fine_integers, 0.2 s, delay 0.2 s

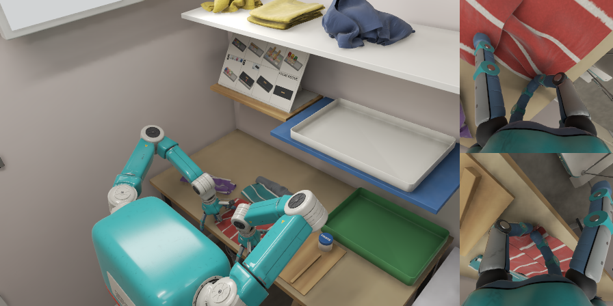R 369 -33 10, 18 3 -98, -3 100 2, 0, tips 0 -17 119, 91 0 112, 0 -4 115, -91 0 113. L 381 183 11, 17 -4 -98, -19 -98 0, 0, tips 0 5 119, 84 0 118, 0 -3 118, -78 0 121. Base. Camera -256 -722 1153, 51 62 -59, 73 -68 -8
36945,-3296,973,-472,29620,383,0,0,-1695,11907,9095,0,11245,0,-421,11508,-9062,0,11326,38091,18291,1126,30959,-3036,2763,0,0,463,11939,8429,0,11802,0,-345,11769,-7772,0,12064,0,0,0

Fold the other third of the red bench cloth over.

36951,-3309,1270,-466,29612,399,0,0,-1652,11962,8195,0,11829,0,-520,11756,-8400,0,11778,38069,18284,1311,30964,-3043,2756,23,0,264,11943,8480,0,11779,0,-242,11768,-7563,0,12151,-12,0,0
